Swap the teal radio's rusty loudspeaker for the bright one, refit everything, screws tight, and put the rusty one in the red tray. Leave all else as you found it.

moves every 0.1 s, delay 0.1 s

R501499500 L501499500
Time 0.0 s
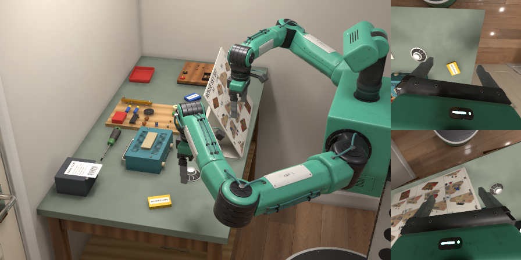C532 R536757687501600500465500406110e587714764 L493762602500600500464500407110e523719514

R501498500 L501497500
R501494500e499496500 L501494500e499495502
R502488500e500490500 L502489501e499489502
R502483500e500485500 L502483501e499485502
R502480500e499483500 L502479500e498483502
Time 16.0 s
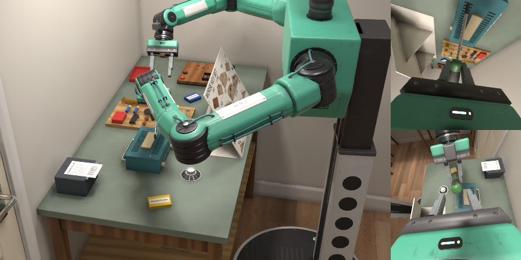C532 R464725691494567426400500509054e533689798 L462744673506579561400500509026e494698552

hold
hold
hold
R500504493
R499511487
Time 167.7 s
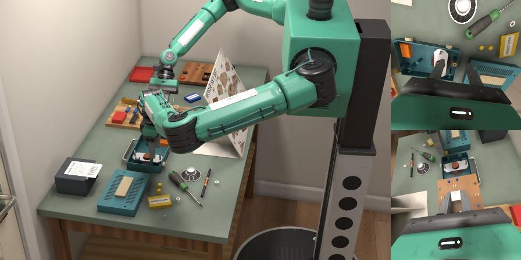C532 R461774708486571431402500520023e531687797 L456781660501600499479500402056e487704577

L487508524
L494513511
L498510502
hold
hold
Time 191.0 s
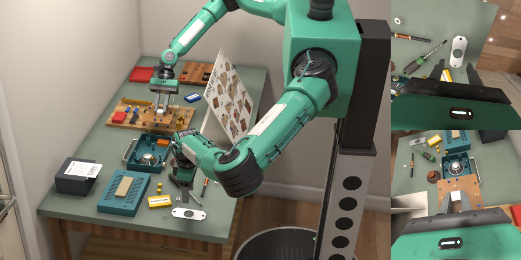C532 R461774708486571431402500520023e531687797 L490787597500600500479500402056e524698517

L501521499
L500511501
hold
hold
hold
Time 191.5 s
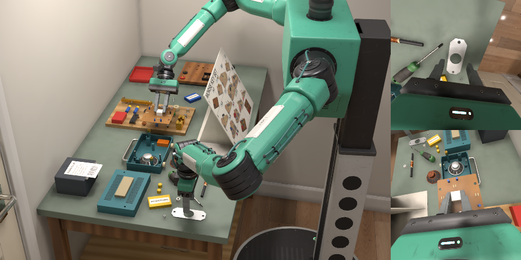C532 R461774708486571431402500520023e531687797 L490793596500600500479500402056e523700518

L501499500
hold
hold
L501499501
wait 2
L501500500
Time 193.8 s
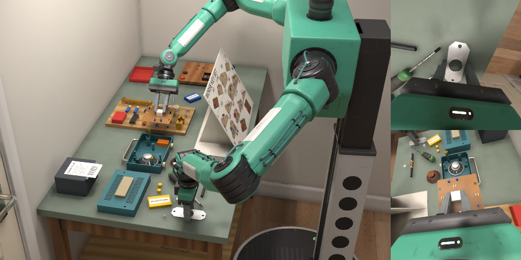C532 R461774708486571431402500520023e531687797 L490803597500600500479500402045e522705520

hold
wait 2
L501490500
L501479500
L501466500e501483494
L500457502
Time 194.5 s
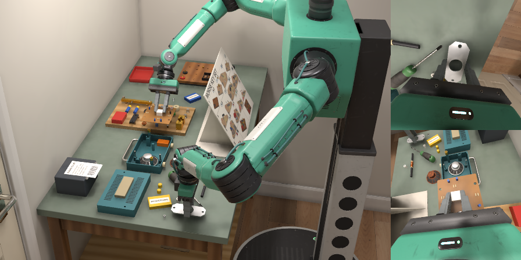C532 R461774708486571431402501520023e531687797 L490795597499600500479500402045e523701518

L496458510
L492466519
L484480533
L478494542
L475499548e461508543
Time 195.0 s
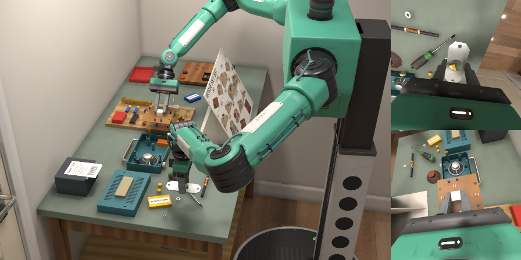C532 R461774708486571431402500520023e531687797 L484781609500600500479500402045e514698525

L475499549e464507544
L476499548e468507545
L477499547e472507545
L476499546e475507546
L476499547e478507547
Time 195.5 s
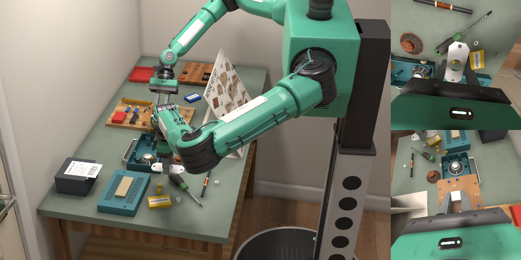C532 R461774708486571431402500520023e531687797 L470781635500600500479500402045e497702549

L476499547e480506549
L476499547e483505549
L476499546e486505550
L476500546e489506551
L480507539e493507546
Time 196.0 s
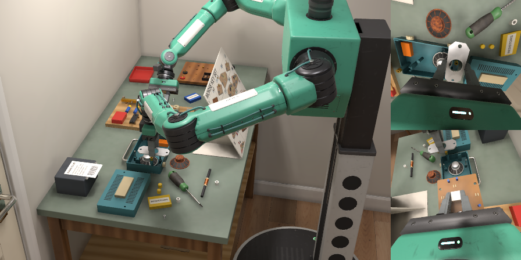C532 R461774708486571431402500520023e531687797 L456781661500600500479500402045e488704575

L486514529
L492518515
L498518503
L500512498
L501504498
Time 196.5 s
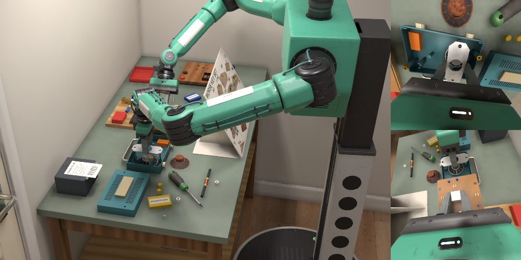C532 R461774708486571431402500520023e531687797 L451789669500600500479500402045e488709586

hold
hold
hold
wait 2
L501498497
hold
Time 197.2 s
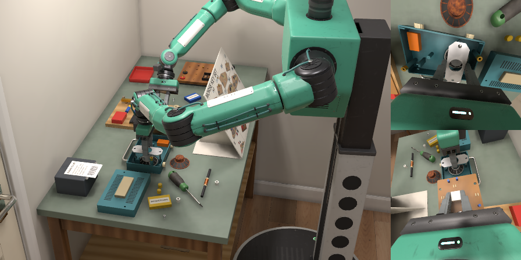C532 R461774708486571431402500520023e531687797 L451789669500600500479500402045e488709586

hold
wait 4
L501500499
hold
L500501499
L500503499
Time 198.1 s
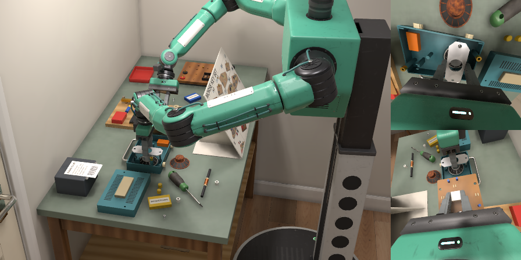C532 R461774708486571431402500520023e531687797 L451789669500600500479500402045e488709586

L501504499
L502505499
L501505499
L501505499
L501504499
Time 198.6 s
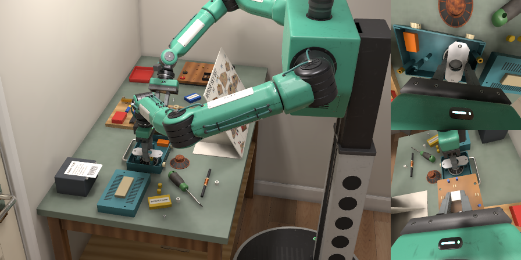C532 R461774708486571431402500520023e531687797 L451792669500600500479500402045e488711586

L501505499
L501505499
L501505499
L501504499
L501504499
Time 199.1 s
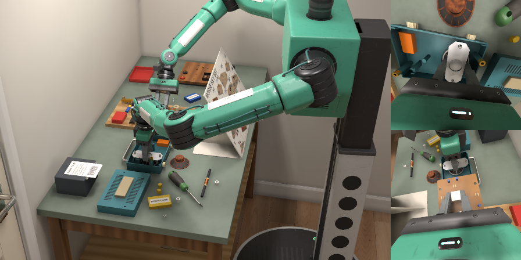C532 R461774708486571431402500520023e531687797 L451796669500600500479500402045e489713587

L501504499
L501505499500500500511
L501503499
hold
hold
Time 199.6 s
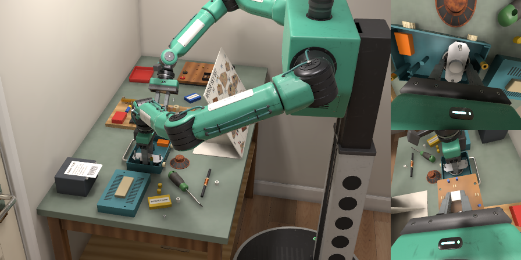C532 R461774708486571431402500520023e531687797 L451798669500600500479500402056e489714588

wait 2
L501490499e497493501
L501479499
L501464498
L505458493500500499470
L512467479
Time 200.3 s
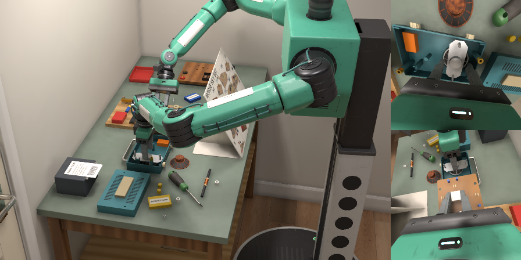C532 R461774708486571431402501520023e531687797 L451787668500600500479500402056e487707584

L520483465e503489462
L525494455e508494454
L527498452e512495451
L529500451500500500500e515496451
L528499451e517496454
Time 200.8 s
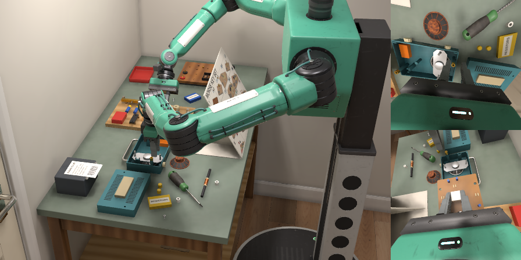C532 R461774708486571431402500520023e531687797 L463781648500600500479500402026e492703559

L529500450e521496452
L528500451e523494454
L528500452
L526501454
L521512463
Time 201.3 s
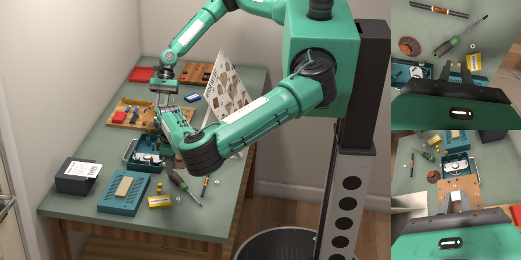C532 R461774708486571431402500520023e531687797 L478781622500600500479500402026e506700534

L514523476
L508526488
L503521497
L501513500
hold
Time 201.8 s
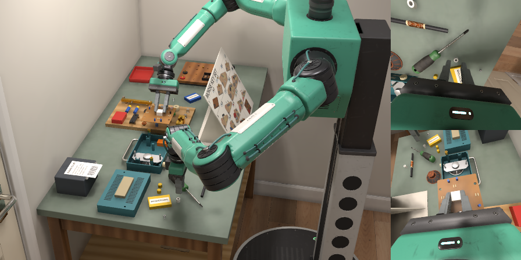C532 R461774708486571431402500520023e531687797 L483792613500600500479500402026e511704531

hold
hold
hold
hold
L501499501
hold
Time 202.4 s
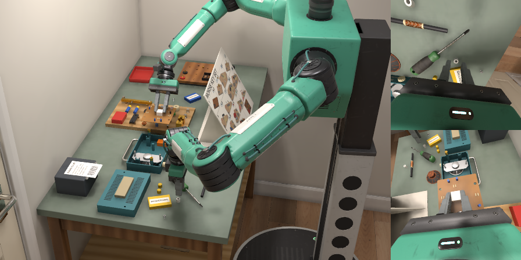C532 R461774708486571431402500520023e531687797 L483792614500600500479500402026e511704531

L501499501
hold
hold
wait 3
L499505499
L498511498
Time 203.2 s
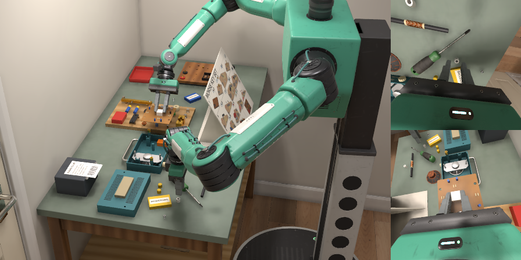C532 R461774708486571431402500520023e531687797 L482793614500600500479500402026e510705531

L499516498e498506505
L499518498e497506506
L499517499
L501513500
L502507500
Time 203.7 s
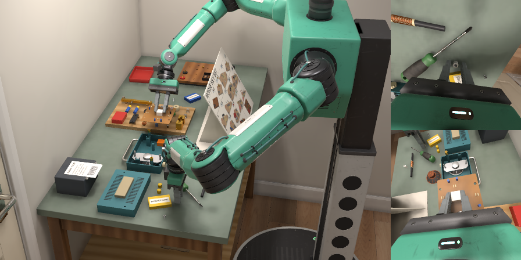C532 R461774708486571431402500520023e531687797 L481802613500600500479500402026e510708533

hold
hold
L500499500500500500474
hold
hold
hold
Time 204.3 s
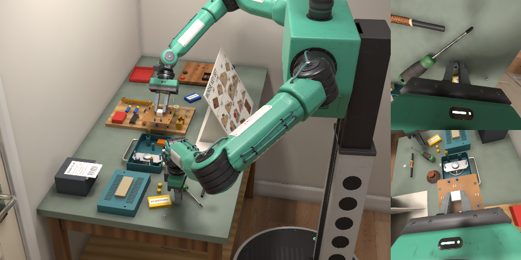C532 R461774708486571431402500520023e531687797 L481803613500600500479500402013e510708533

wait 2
L501490499
L501479499
L501465500
L500455502
L495457509e492480502
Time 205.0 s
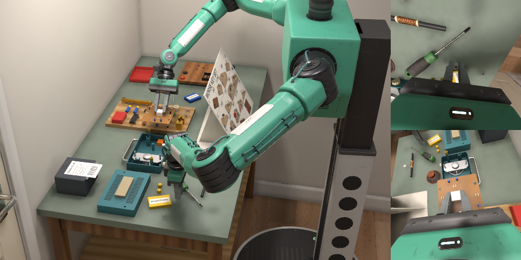C532 R461774708486571431402500520023e531687797 L481792613500600500479500402013e510703530

L488466518
L479482530
L472494540
L469499545
L470499545
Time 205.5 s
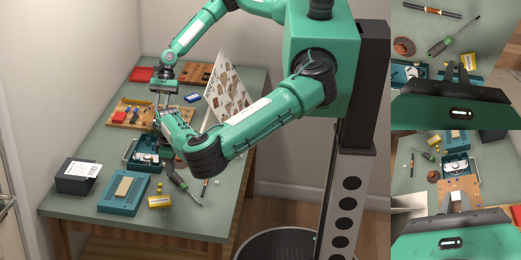C532 R461774708486571431402500520023e531687797 L471780628501600500479500402013e499701545

L470499544e477503547
L470499544
L469499544
L469499543
L469499543
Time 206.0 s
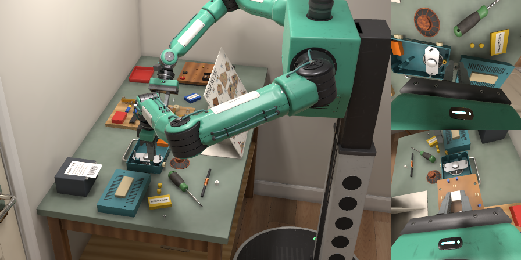C532 R461774708486571431402500520023e531687797 L454780652501600500479500402013e489703571

L470500542
L475507537e496505550
L481514528e500508542
L489519514e502510528
L497520503
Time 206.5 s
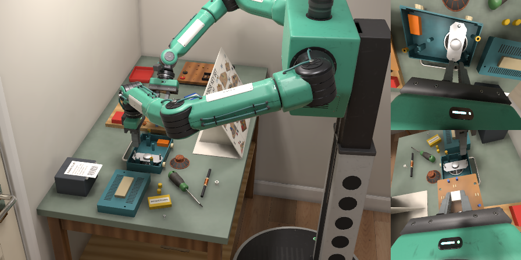C532 R461774708486571431402500520023e531687797 L440784671501600500479500402013e486706594

L500513498
hold
hold
hold
hold
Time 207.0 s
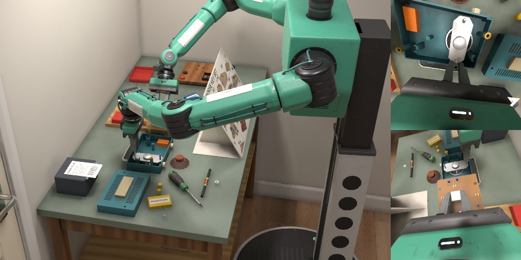C532 R461774708486571431402500520023e531687797 L439789671500600500479500402013e487708594

hold
L502499497
hold
hold
hold
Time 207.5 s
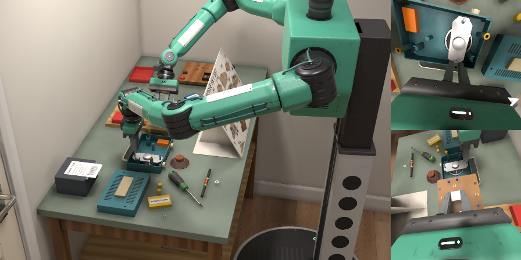C532 R461774708486571431402500520023e531687797 L440789671500600500479500402013e487708594

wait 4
L500500499
L500501500
L501503500
L501504499
L501505498
L501505499
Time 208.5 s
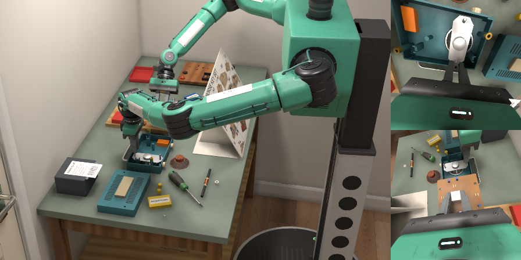C532 R461774708486571431402500520023e531687797 L439791671500600500479500402013e487709595

L501505499
L501504499
L501504499
L501504499
L502505499
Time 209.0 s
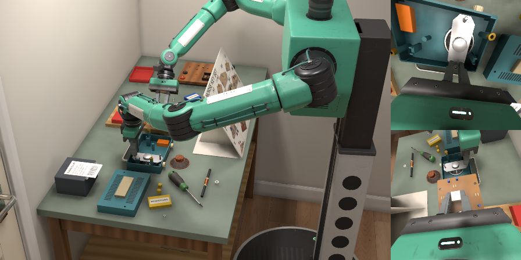C532 R461774708486571431402500520023e531687797 L439794671500600500479500402013e488711596

L502505499
L501505499500501501513
L501503499
hold
hold
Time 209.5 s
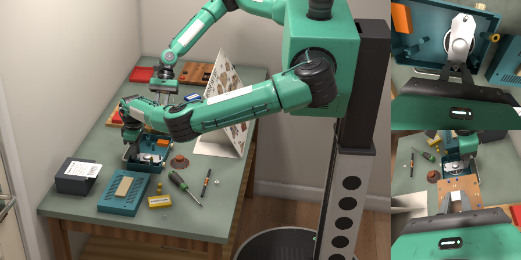C532 R461774708486571431402500520023e531687797 L440797671500600500478500402026e488712596

hold
hold
L500490499
L501480499
L503467498
L508462495e494480487
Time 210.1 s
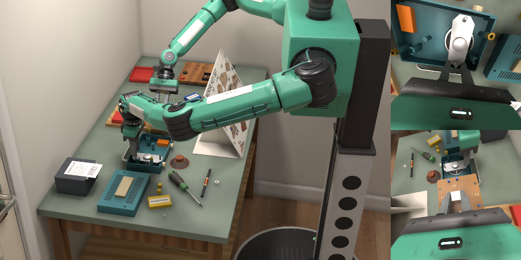C532 R461774708486571431402501520023e531687797 L440789671499600500478500402026e487709594

L520470489e496483477
L535484483e500492468
L544495478500499499500e503498465
L547498476
L548499477
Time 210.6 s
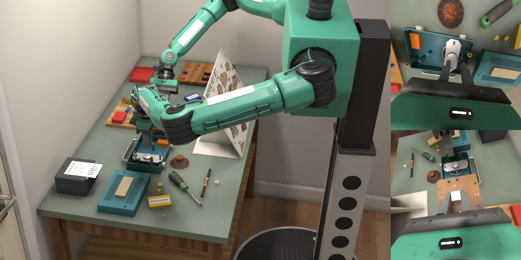C532 R461774708486571431402500520023e531687797 L457781663499600500479500402026e487703576

L550500477
L549500476e509503470
L549500476e509501471
L549500477e509501473
L549500477e510503475
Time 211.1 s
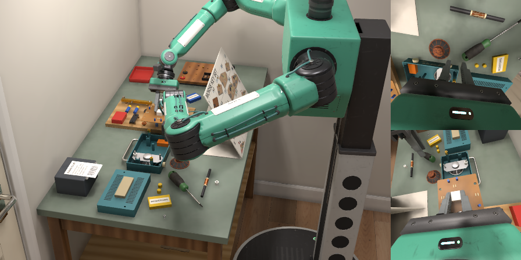C532 R461774708486571431402500520023e531687797 L483781651499600500479500402026e492704560

L549500477e511504476
L549500476500500499500e512504477
L547500477e512505479
L544502479e511506482
L533514484e510511488
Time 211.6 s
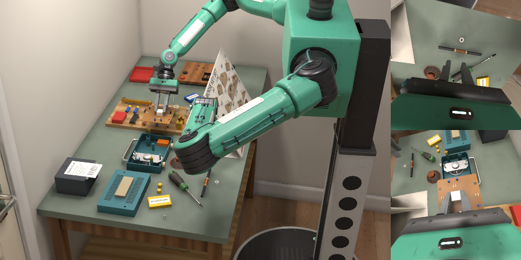C532 R461774708486571431402500520023e531687797 L508781639500600500479500402026e499707548

L521524490e508514494
L510526495
L504521498
L501512500
hold
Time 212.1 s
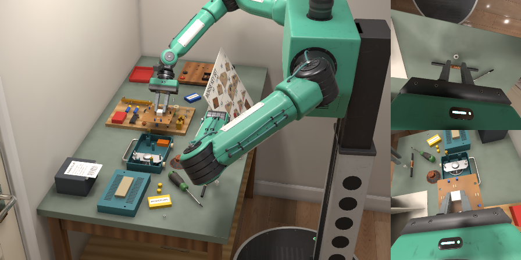C532 R461774708486571431402500520023e531687797 L513792636500600500479500402026e502713547

hold
hold
hold
hold
hold
L500499500
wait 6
L503505499
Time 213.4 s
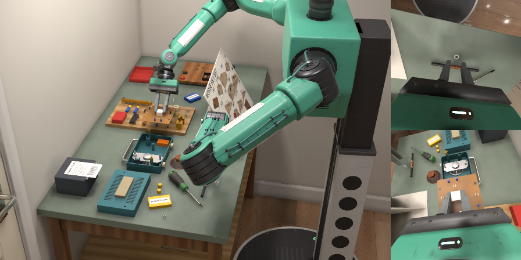C532 R461774708486571431402500520023e531687797 L513792637500600500479500402026e502713547

L505511498
L505516498
L504518499
L502517499
L501513499
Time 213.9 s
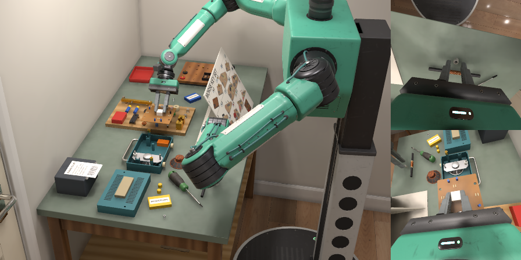C532 R461774708486571431402500520023e531687797 L514800636500600500479500402026e504718548

L501507499
L501502500
hold
L501499500500500500474
hold
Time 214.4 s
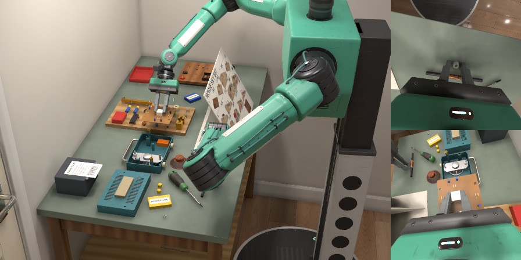C532 R461774708486571431402500520023e531687797 L514802636500600500479500402026e504719548

hold
hold
hold
hold
L501490499e497493499
L501479499e495487498
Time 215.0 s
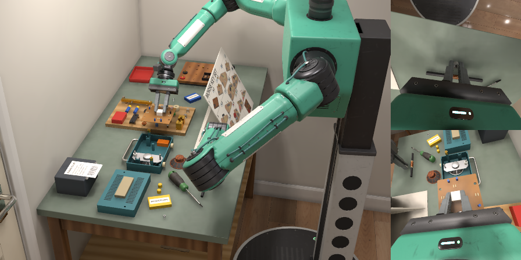C532 R461774708486571431402500520023e531687797 L515801636500600500479500402013e504718548

L500465500e493481496
L499456501e492478496
L492458505e491479499
L482467511500500500500e489482507
L469481519e487487515
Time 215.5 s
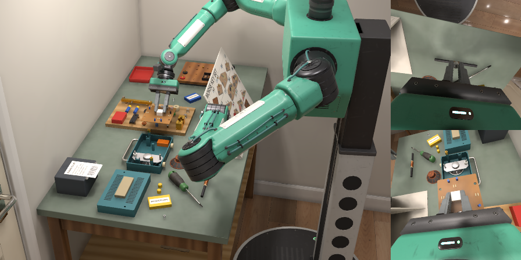C532 R461774708486571431402500520023e531687797 L511782638500600500479500402013e499708548

L459494525e486492522
L454499527e486495527
L453499527
L455499527
L455499527
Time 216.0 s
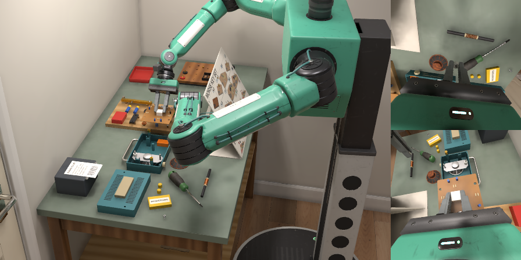C532 R461774708486571431402500520023e531687797 L486780653501600500479500402013e492705562

L455499526
L455501526e491499532
L461507522e493501531
L468513518e496505527
L483518509
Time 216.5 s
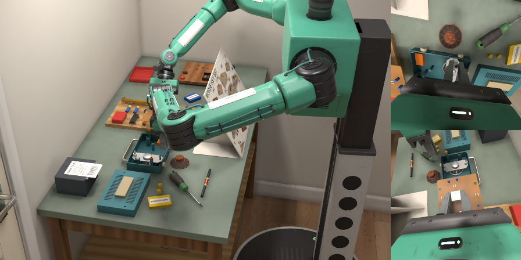C532 R461774708486571431402500520023e531687797 L464783666501600500479500402013e488706578

L495519502
L501512498
hold
hold
hold
